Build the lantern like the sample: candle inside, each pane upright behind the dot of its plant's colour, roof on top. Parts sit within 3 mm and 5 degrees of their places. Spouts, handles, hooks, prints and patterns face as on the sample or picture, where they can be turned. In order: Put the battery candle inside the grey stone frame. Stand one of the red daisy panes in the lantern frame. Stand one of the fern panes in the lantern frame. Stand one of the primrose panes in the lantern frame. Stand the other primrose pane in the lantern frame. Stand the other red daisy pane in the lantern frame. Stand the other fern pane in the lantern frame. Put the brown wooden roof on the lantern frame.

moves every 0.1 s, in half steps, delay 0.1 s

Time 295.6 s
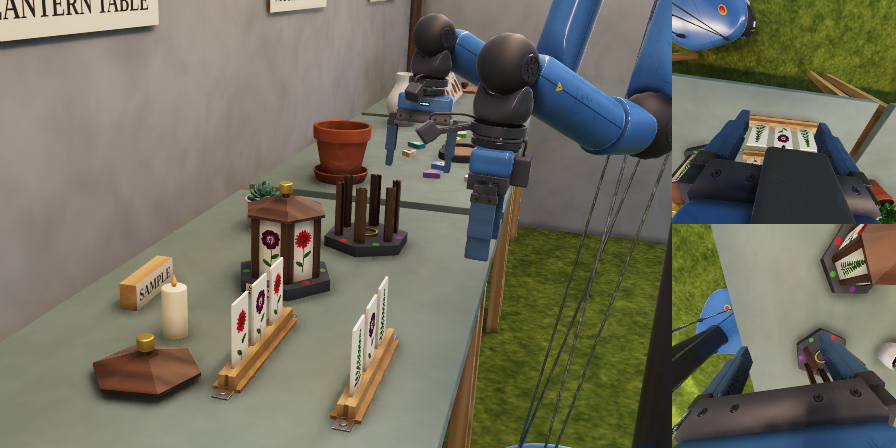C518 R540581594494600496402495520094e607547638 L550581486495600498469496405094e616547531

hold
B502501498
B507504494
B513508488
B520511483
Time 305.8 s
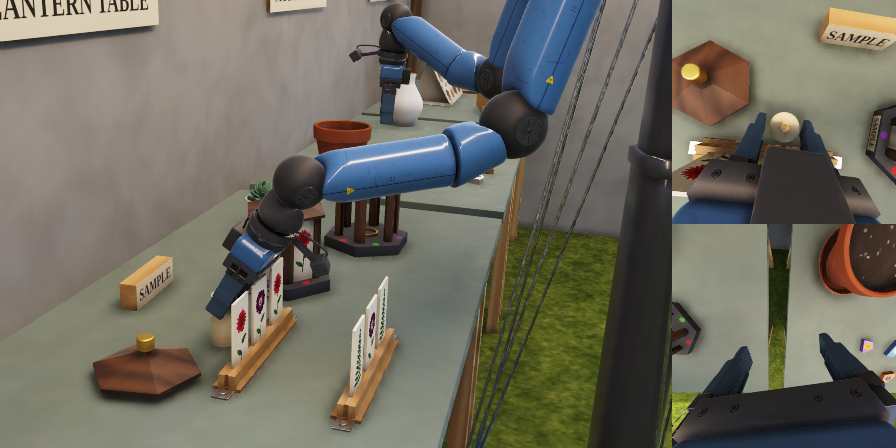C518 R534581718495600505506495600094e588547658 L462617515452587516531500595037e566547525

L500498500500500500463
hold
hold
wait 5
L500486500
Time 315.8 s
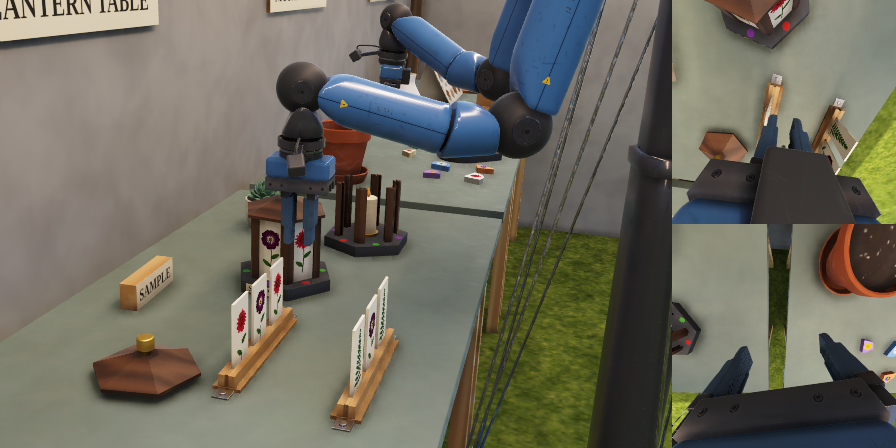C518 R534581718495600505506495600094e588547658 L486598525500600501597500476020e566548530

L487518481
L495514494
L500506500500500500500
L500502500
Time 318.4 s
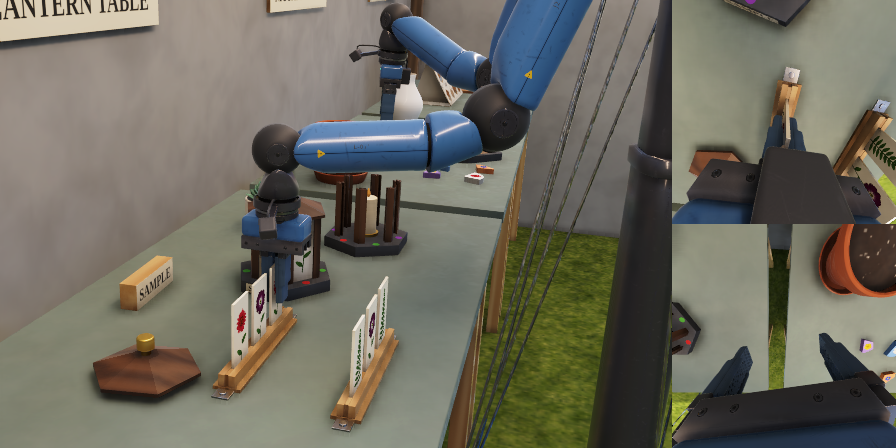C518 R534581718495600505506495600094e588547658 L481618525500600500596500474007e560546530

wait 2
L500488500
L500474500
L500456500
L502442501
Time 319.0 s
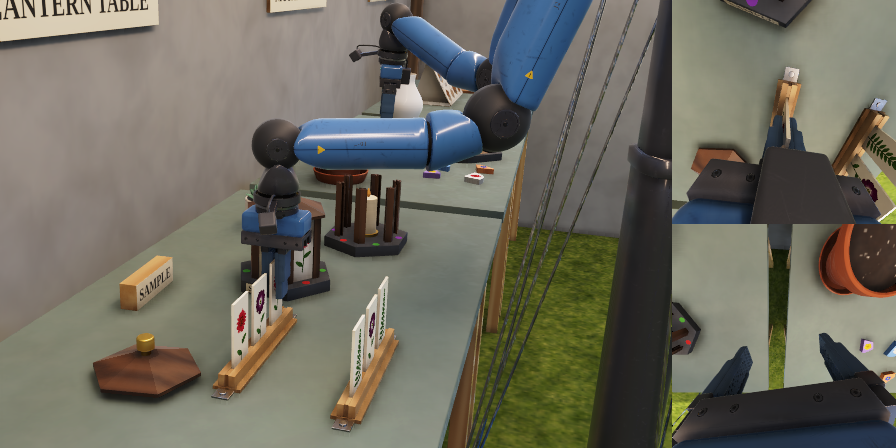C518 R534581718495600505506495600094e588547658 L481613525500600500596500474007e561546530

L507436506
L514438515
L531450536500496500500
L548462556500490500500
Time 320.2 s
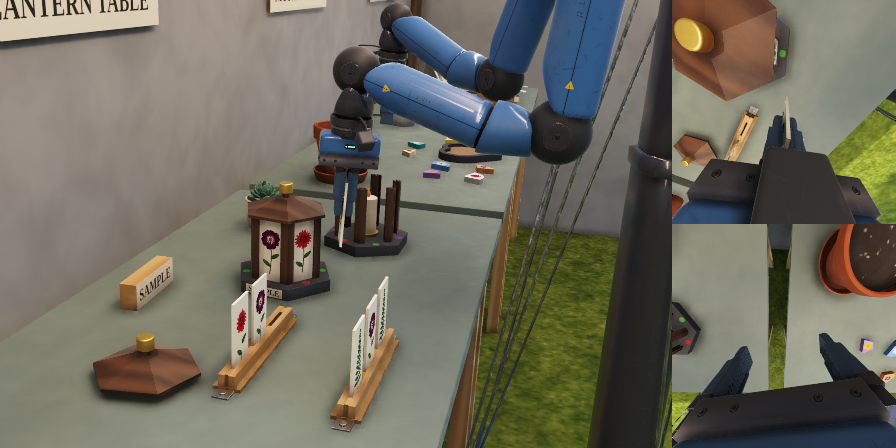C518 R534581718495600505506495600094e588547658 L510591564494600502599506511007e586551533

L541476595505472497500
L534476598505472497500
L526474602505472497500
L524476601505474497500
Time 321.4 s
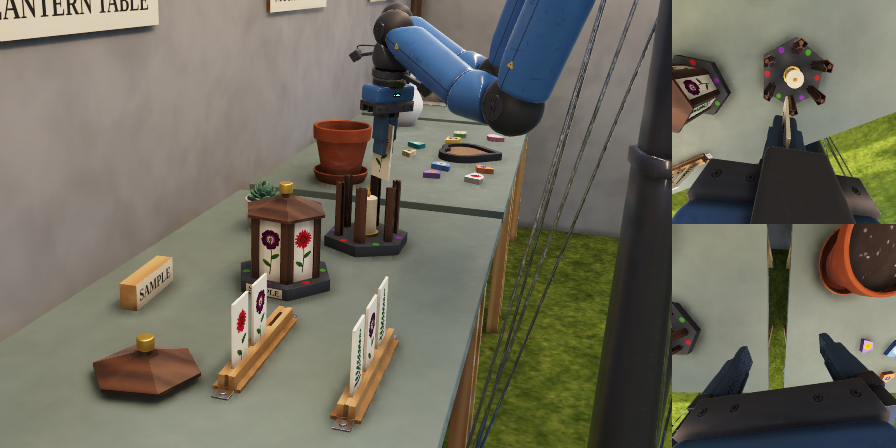C518 R534581718495600505506495600094e588547658 L527581628498600503576500565007e570543564

L519502578497490497500
L513508556498496499500
L508512529
L503512509
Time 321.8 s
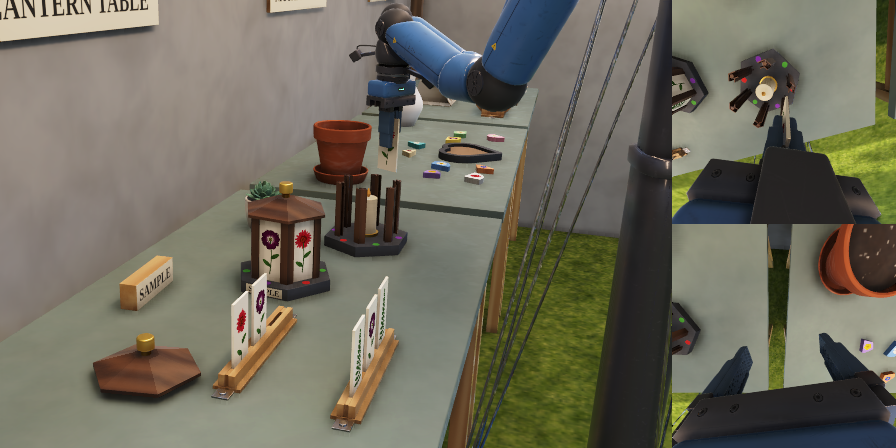C518 R534581718495600505506495600094e588547658 L531582643500600500572500569007e568537574

L500508500
hold
hold
hold
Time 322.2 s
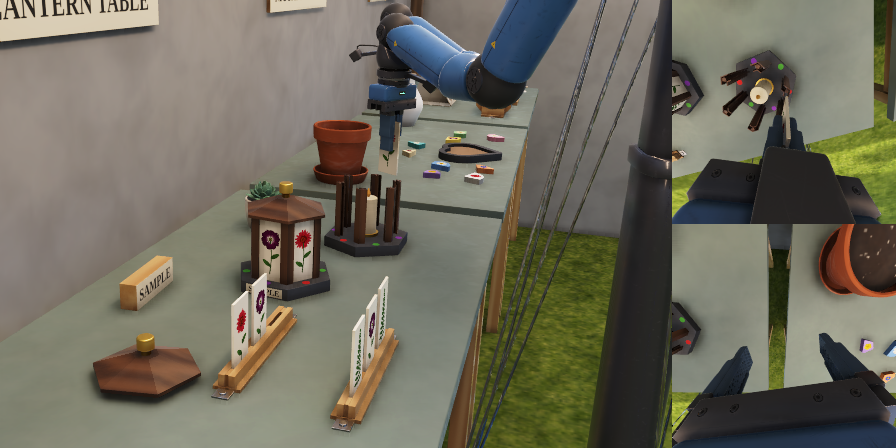C518 R534581718495600505506495600094e588547658 L531584643500600500572500569007e568538574

hold
L501506498
L501512498
L501520498
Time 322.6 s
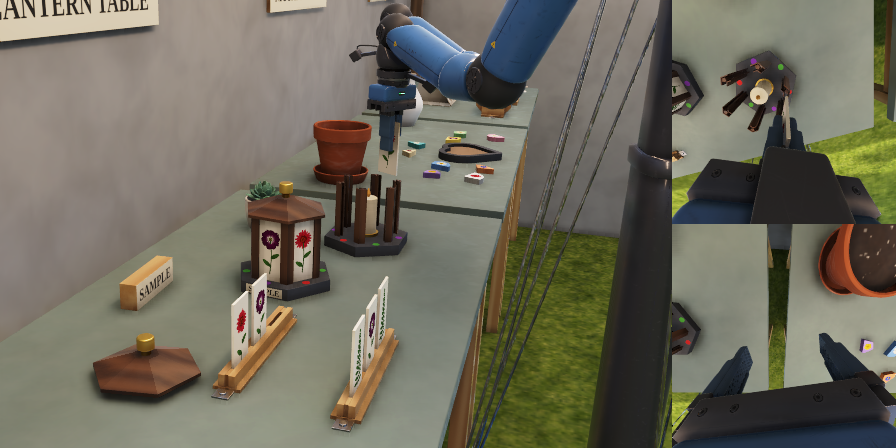C518 R534581718495600505506495600094e588547658 L531585643500600500572500569007e568538573

L501528498
L501542498
L500552500
L500560500
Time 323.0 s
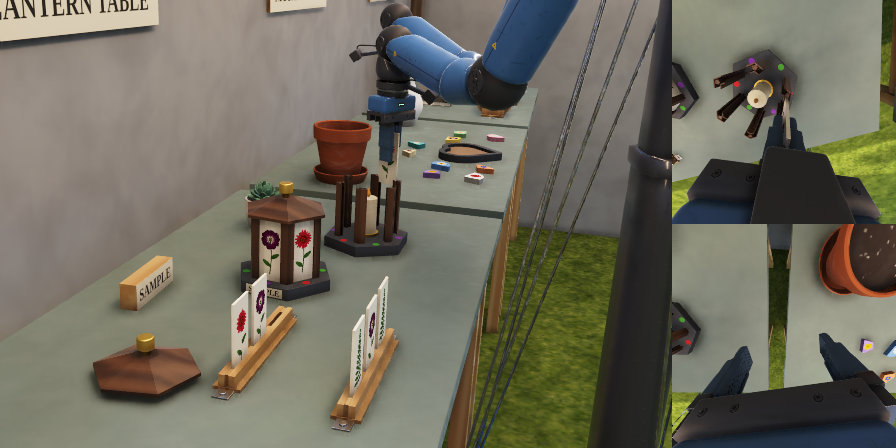C518 R534581718495600505506495600094e588547658 L531593643500600500572500569007e568538573

L500564500
L500564500
L500560500
L500548500
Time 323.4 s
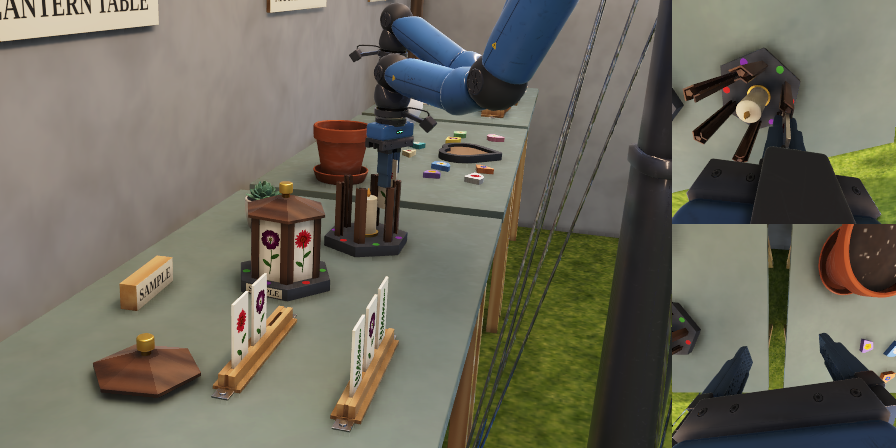C518 R534581718495600505506495600094e588547658 L531607643500600500572500569007e568538574

L500534500
L500520500
L500512500
hold
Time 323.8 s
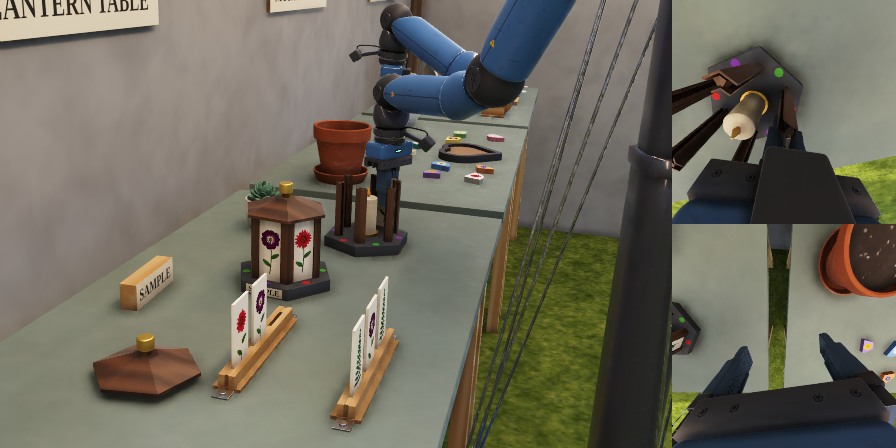C518 R534581718495600505506495600094e588547658 L531614643500600500572500569007e567537574

hold
L500500500
hold
L500500500500500500513
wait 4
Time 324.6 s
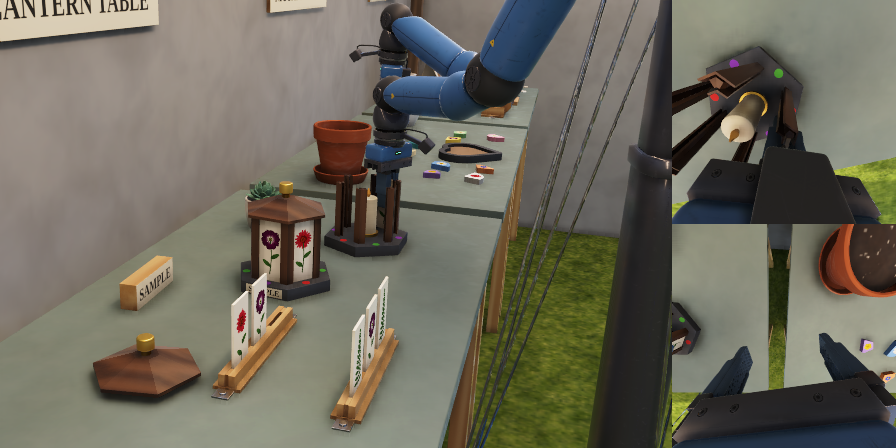C518 R534581718495600505506495600094e588547658 L531614643500600500572500569018e567537575

hold
hold
hold
hold
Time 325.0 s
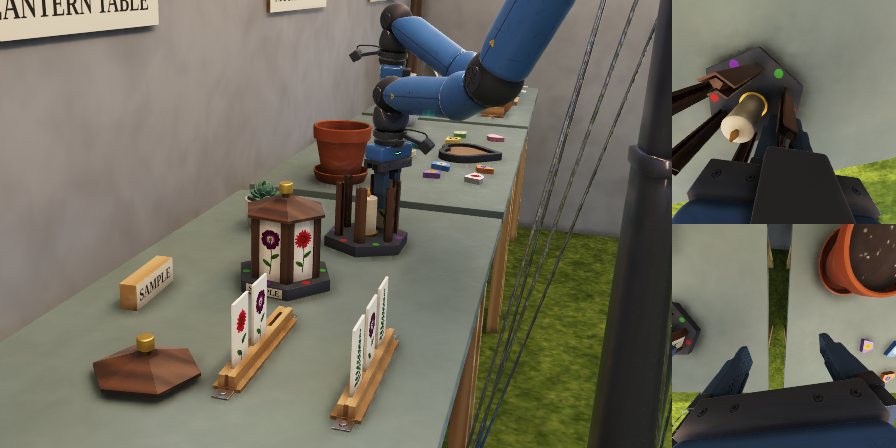C518 R534581718495600505506495600094e588547658 L531614643500600500572500569020e567537575

L502486501
L502470501
L501444498
L499422498
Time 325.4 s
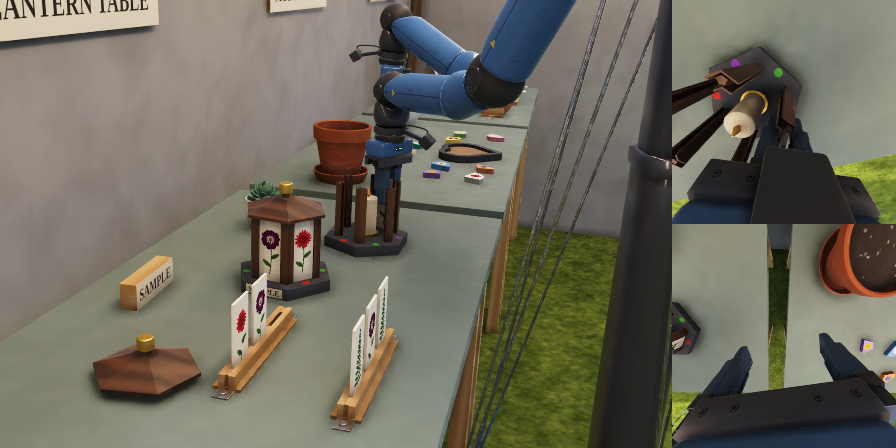C518 R534581718495600505506495600094e588547658 L531610643500600500572500569020e568538573

L499418489
L499424477500502500508
L496444449500506500500
L493466419498510499500
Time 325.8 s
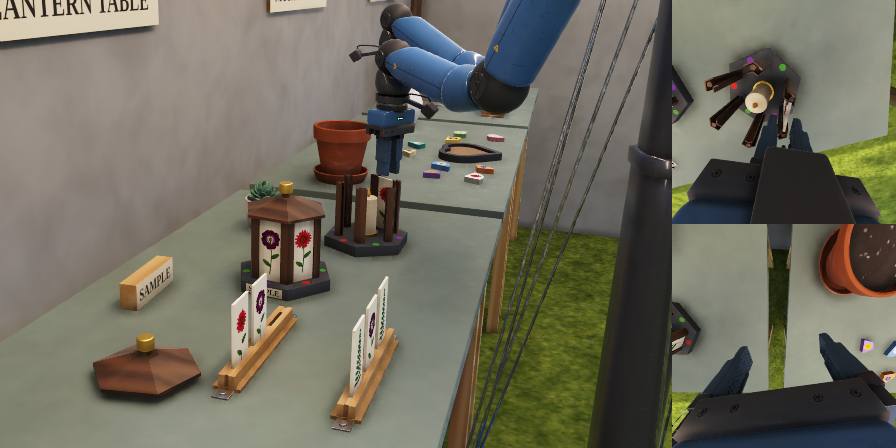C518 R534581718495600505506495600094e588547658 L530591638499600501574500568020e570541568

L491486397498516499500
L491498389500524500500
L492504387500528500500
L492504387498530499500
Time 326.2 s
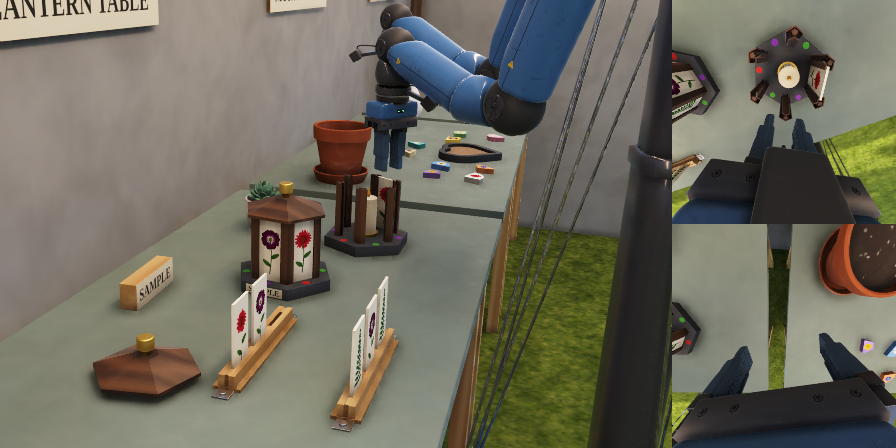C518 R534581718495600505506495600094e588547658 L529590618499600501582500557028e575548551

L489504388498530499500
L489506388498528499500
L491508389498528499500
L491508389498528499500
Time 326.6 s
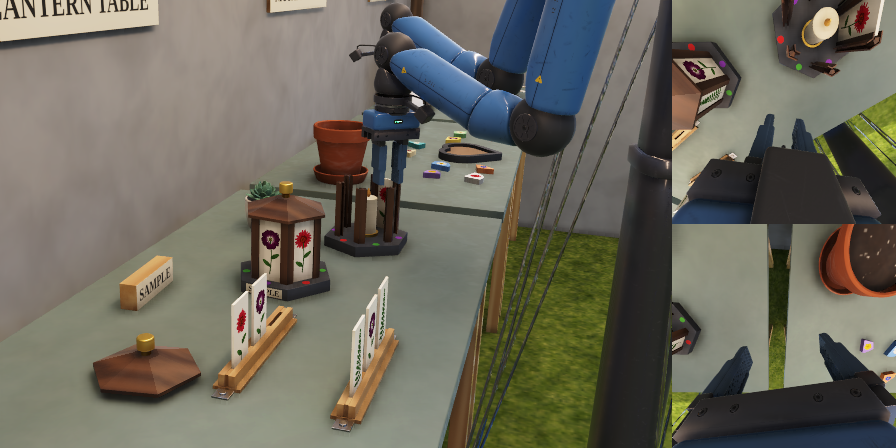C518 R534581718495600505506495600094e588547658 L527590593500600501592500538028e584551537

L489508388498528501500
L490508386499530502500
L491508389500530500500
L491508389498528499500
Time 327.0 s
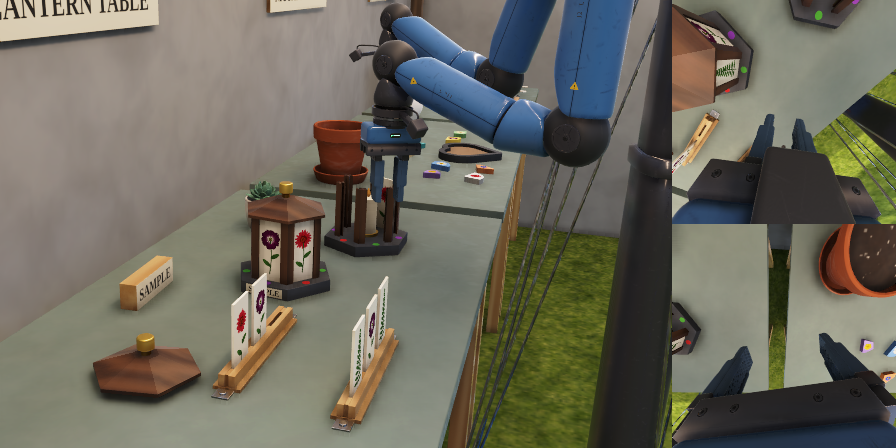C518 R534581718495600505506495600094e588547658 L525592569500600501599500517028e594551529

L489510388498528501500
L489510388498530501500
L489508388498530499500
L489508388498528499500
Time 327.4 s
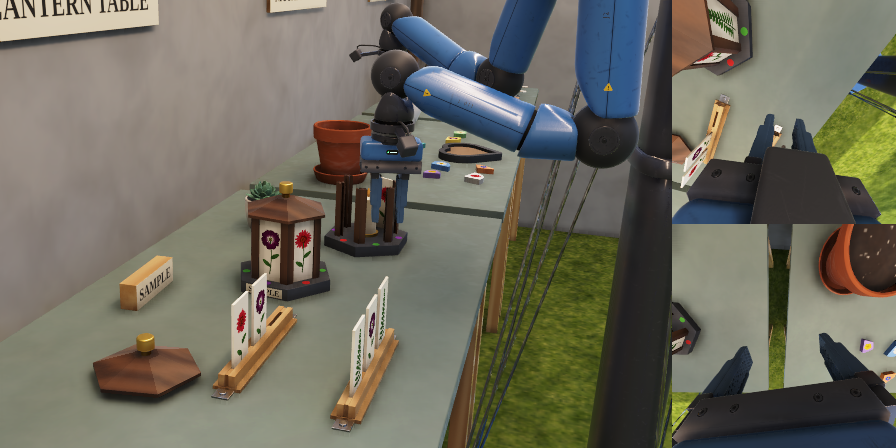C518 R534581718495600505506495600094e588547658 L523594542500600501600500492028e601550530

L490510386498526501500
L491510389498526501500
L491510395498520499500
L490514405498512499500
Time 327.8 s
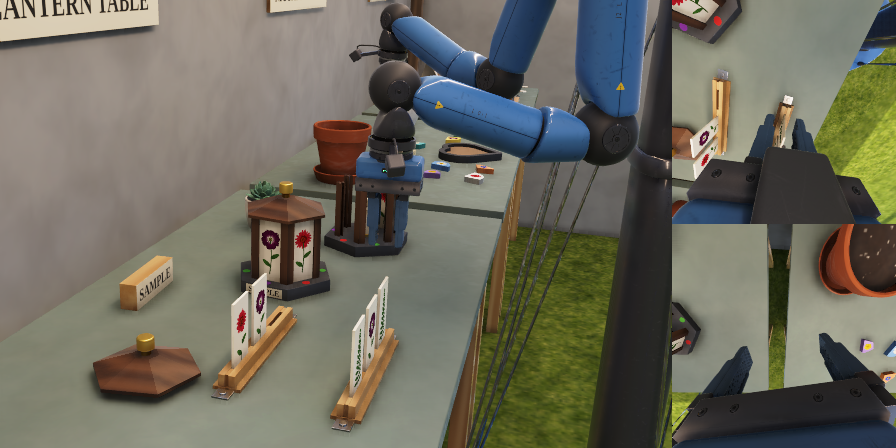C518 R534581718495600505506495600094e588547658 L522595518500600501597500475028e599551533

L493520431
L497530462
L499548483
L500562494
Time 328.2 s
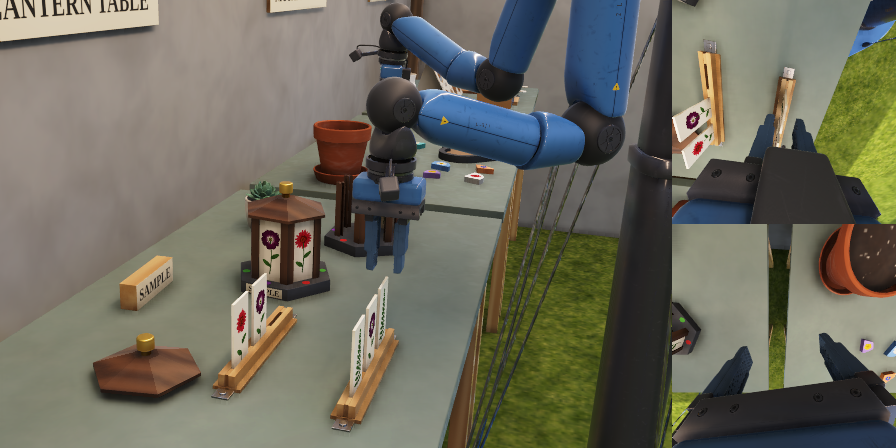C518 R534581718495600505506495600094e588547658 L521601509500600501596500473028e596551533

L500568500
L500568500
L500552500
L500532500
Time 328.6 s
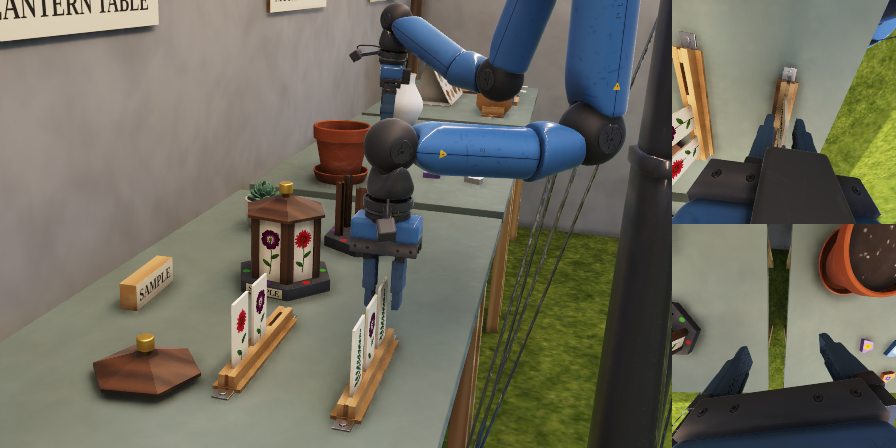C518 R534581718495600505506495600094e588547658 L521616508501600500596499473028e596551533

L500514500
hold
hold
L500500500500500500472
L500500500
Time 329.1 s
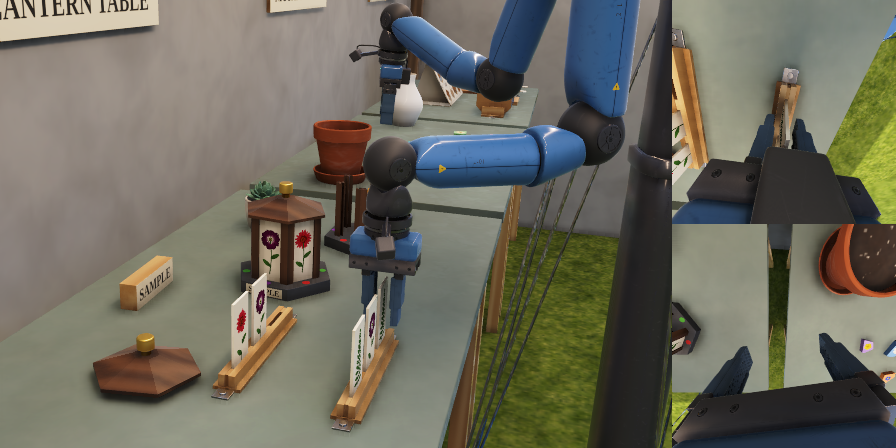C518 R534581718495600505506495600094e588547658 L521618508500600500596500473028e596551533

hold
hold
hold
hold
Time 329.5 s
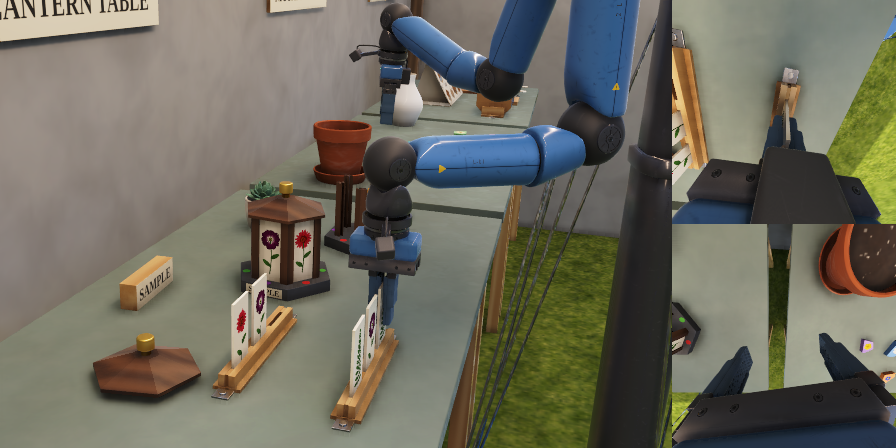C518 R534581718495600505506495600094e588547658 L521618508500600500596500473007e596551533

L502498501
L500486500
L501472498
L501454498
L501440502
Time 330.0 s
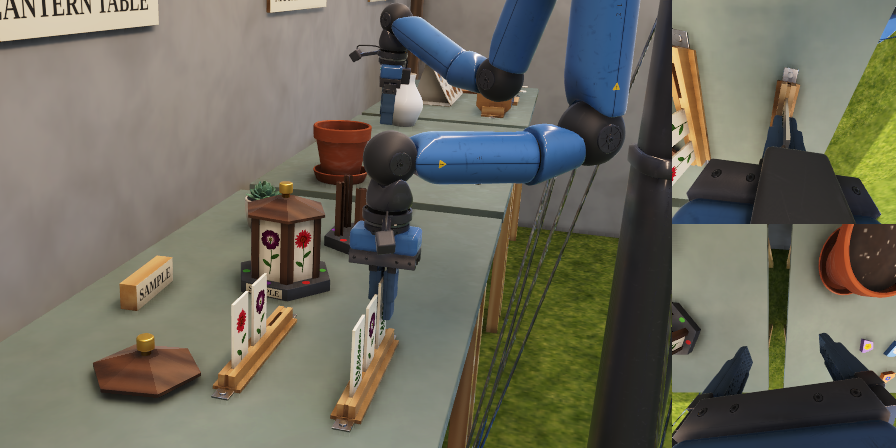C518 R534581718495600505506495600094e588547658 L521614508500600500596500473007e597551534

L500434513
L500434527500502500500
L501446554500506500500
L499460581501510502500
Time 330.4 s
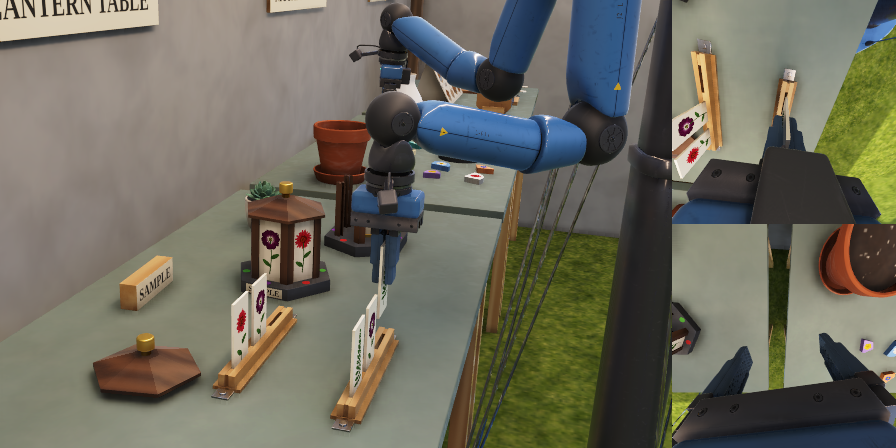C518 R534581718495600505506495600094e588547658 L521599515500600499596500471007e598551533

L498472598501518502500
L498478606501524504500
L497482608503526505500
L499482608503528505500
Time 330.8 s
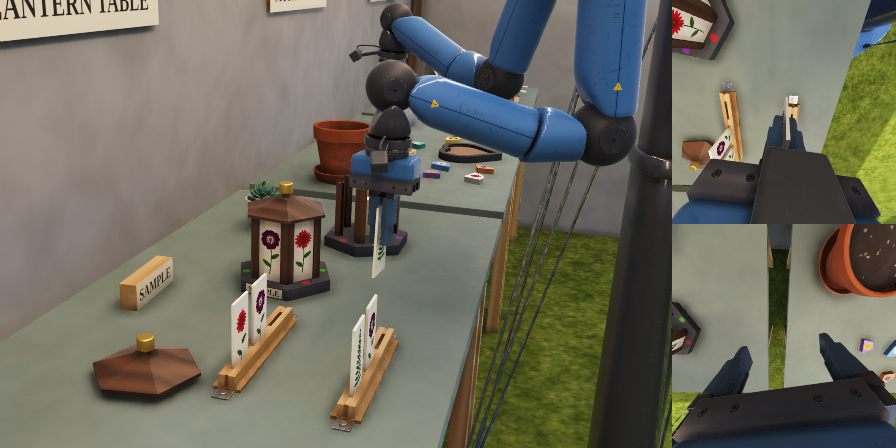C518 R534581718495600505506495600094e588547658 L520594534497600499591502458007e600550531

L499480610503528505500
L497480610505528504500
L497480610504528501500
L499482610504528501500
